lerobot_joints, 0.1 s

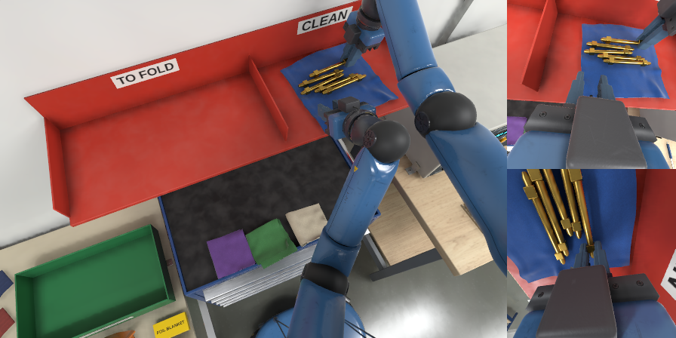R joints 10 79 30 7 -105 -101, 764 -303 358, 8 11 -99, 99 6 9, 13. L joints -45 42 99 -32 -94 24, 611 -151 397, 81 -6 -58, -8 -100 0, 28. Torso joints 844. Base. Camera 256 177 991, 42 -15 -90, -38 -93 -2
{"right_j1.pos": 9.6, "right_j2.pos": 78.5, "right_j3.pos": 30.4, "right_j4.pos": 7.3, "right_j5.pos": -105.4, "right_j6.pos": -101.3, "right_grip.pos": 14, "left_j1.pos": -45.2, "left_j2.pos": 41.8, "left_j3.pos": 99.5, "left_j4.pos": -32.1, "left_j5.pos": -94.0, "left_j6.pos": 24.3, "left_grip.pos": 30, "t1.pos": 844.4, "forward.pos": 0.0, "left.pos": 0.0, "turn_left.pos": 0.0}

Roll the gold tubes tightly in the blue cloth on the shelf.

{"right_j1.pos": 9.6, "right_j2.pos": 79.2, "right_j3.pos": 30.1, "right_j4.pos": 7.3, "right_j5.pos": -105.8, "right_j6.pos": -101.3, "right_grip.pos": 0, "left_j1.pos": -45.2, "left_j2.pos": 41.8, "left_j3.pos": 99.5, "left_j4.pos": -32.1, "left_j5.pos": -94.0, "left_j6.pos": 24.3, "left_grip.pos": 30, "t1.pos": 844.4, "forward.pos": 0.1, "left.pos": 0.0, "turn_left.pos": 0.0}
